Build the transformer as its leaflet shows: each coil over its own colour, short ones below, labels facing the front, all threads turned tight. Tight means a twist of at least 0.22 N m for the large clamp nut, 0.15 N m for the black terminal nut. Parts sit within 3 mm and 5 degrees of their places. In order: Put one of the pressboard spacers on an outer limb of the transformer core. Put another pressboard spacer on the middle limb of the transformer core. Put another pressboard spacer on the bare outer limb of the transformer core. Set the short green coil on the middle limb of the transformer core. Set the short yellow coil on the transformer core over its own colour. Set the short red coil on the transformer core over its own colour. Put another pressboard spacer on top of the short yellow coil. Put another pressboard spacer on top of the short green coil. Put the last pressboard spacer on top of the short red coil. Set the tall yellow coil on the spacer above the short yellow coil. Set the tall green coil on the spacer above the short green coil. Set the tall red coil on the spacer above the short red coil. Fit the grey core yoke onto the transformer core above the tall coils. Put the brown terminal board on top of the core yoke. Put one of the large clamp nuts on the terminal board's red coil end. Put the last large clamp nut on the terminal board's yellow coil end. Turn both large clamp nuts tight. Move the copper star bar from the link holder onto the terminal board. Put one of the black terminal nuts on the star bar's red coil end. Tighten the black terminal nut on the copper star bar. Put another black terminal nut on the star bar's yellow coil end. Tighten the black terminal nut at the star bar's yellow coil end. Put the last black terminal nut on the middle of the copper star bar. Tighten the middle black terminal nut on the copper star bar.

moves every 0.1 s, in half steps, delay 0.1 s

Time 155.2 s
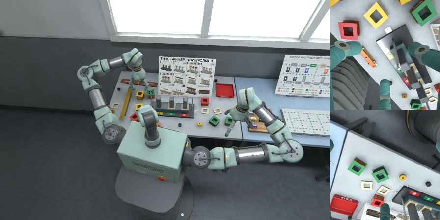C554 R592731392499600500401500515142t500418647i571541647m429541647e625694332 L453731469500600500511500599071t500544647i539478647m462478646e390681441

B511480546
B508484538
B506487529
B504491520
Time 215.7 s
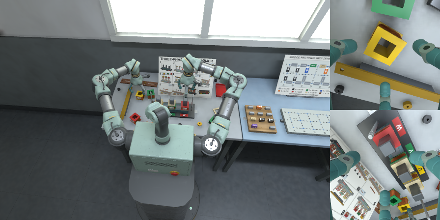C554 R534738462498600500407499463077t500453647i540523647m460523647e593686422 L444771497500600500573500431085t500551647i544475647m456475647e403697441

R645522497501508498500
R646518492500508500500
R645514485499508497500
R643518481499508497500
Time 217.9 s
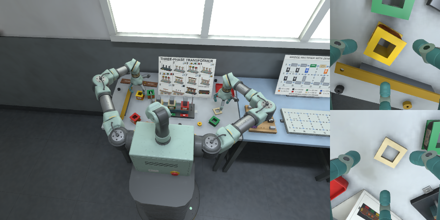C554 R594771458500600500403500474077t500453647i540523647m460523647e625706394 L444771497500600500573500431085t500551647i544475647m456475647e403697441

R498526499
R498556499
R499582497
R501586498
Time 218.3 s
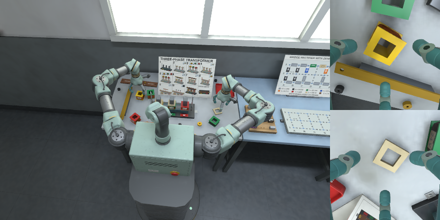C554 R594778458500600500403500474077t500453647i540523647m460523647e625708394 L444771497500600500573500431085t500551647i544475647m456475647e403697441

R501572498
R499548497t500504500i496498500m504498500
R499522497t500512500i490494500m510494500
R499508497t500512500i490494500m511494500
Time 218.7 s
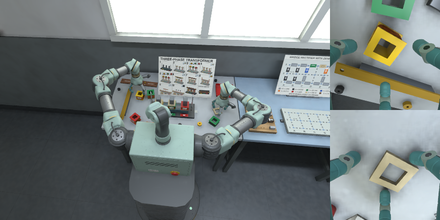C554 R594790458500600500403500474074t500455647i539522647m461523647e624715395 L444771497500600500573500431085t500551647i544475647m456475647e403698441

Rt500513500i489494500m511494500
Rt500506500i489494500m510494500
Rt500506500i500501500m500500499
Rt500502499i495499499m505498498
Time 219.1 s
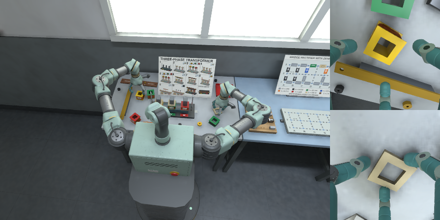C554 R594790458499600500403499474055t500469647i534518647m468518648e624716395 L444771497500600500573500431085t500551647i544475647m456475647e403698441

Rt500502498i494498498m506497498
Rt500501499
hold
Rm506498499
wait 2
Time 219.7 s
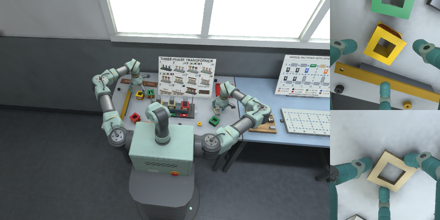C554 R594790458499600500403499474053t500472646i534518646m468517646e624716395 L444771497500600500573500431085t500551647i544475647m456475647e403698441

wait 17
R502496497499500497500
R502484497499498497500
R501462498501494498500
R499436497500490500500
R495406497500484500500
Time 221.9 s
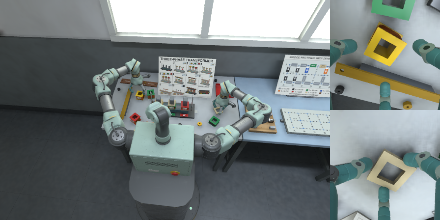C554 R594787458500600500404500472052t500472646i534517646m468516646e624714395 L444771497500600500573500431085t500551647i544475647m456475647e403698441

R489384496500478500500
R478368494500470500500
R464366491500462500500
R442376485498458499500
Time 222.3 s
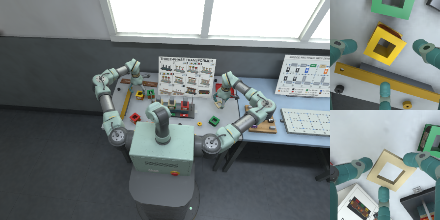C554 R592765457500600500410500457052t500472646i534517646m468516646e625704394 L444771497500600500573500431085t500551647i544475647m456475647e402697441

R419394480498456499500
R396420476497454501500
R380440476499452502500e454456547
R373450484499450502500
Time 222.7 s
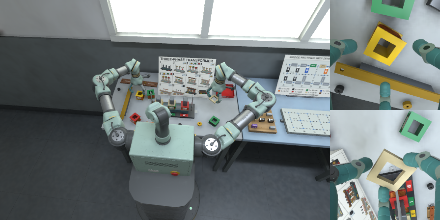C554 R576747454500600500426500433052t500472646i534517646m468516646e621693398 L444771497500600500573500431085t500551647i544475647m456475647e403697441

R373446495500450500500
R378436510500452500500
R384428520499454502500
R392432530499456502500
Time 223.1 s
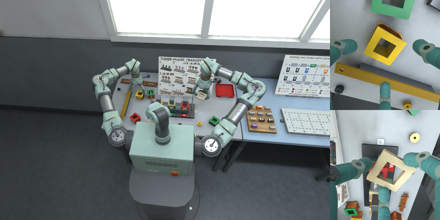C554 R553737454500600499451500413052t500472646i534517646m468516646e609684408 L444771497500600500573500431085t500551647i544475647m456475647e403698441

R402446533499460502500
R417488531500466500500
R432530525502472501500
R455578518502474501500
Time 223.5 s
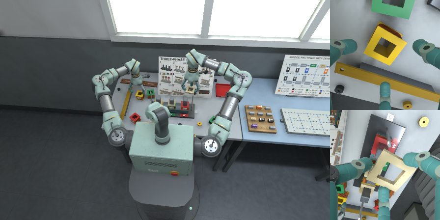C554 R535730460500600499474499404052t500472646i534517646m468516646e593677418 L444771497500600500573500431085t500551647i544475647m456475647e403698441

R472604512501476503500
R486604504499480502500
R493580500502486501500
R498544496
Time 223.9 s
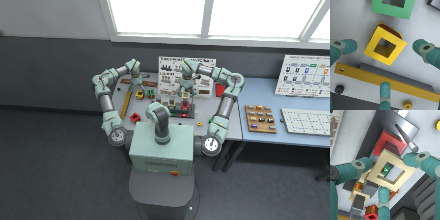C554 R530748463500600498488498401052t500472646i534517646m468516646e589687424 L444771497500600500573500431085t500551647i544475647m456475647e402698441

R500516496502498501500
hold
R501498498
hold
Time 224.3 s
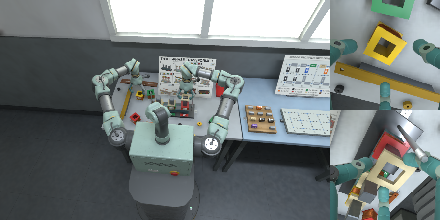C554 R530752463500600499490499401052t500472646i534517646m468516646e589691425 L444771497500600500573500431085t500551647i544475647m456475647e402698441

R501498498
hold
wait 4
R502500497
R502504497
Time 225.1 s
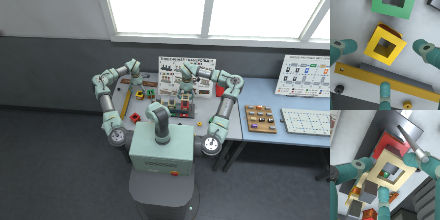C554 R530752463500600499490499401052t500472646i534517646m468516646e589691425 L444771497500600500573500431085t500551647i544475647m456475647e402698441

R501510494501500498500
R501514494
R500516496
R502520497
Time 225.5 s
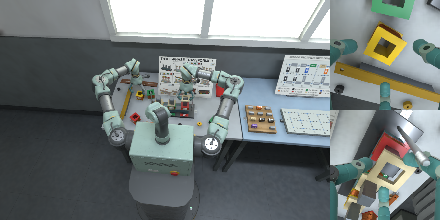C554 R530755462500600499490499401052t500472646i534517646m468516646e589692425 L444771497500600500573500431085t500551647i544475647m456475647e402698441

R501532498
R502544497
R502552497
R501550498
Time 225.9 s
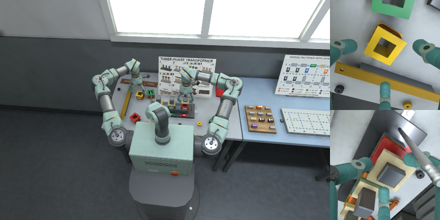C554 R530761462500600499490499401052t500472646i534517646m468516646e590695426 L444771497500600500573500431085t500551647i544475647m456475647e402698441

R501540498
R499528497
Rt500496501i497500500m503501500
Rt500489501i501503500m498503500
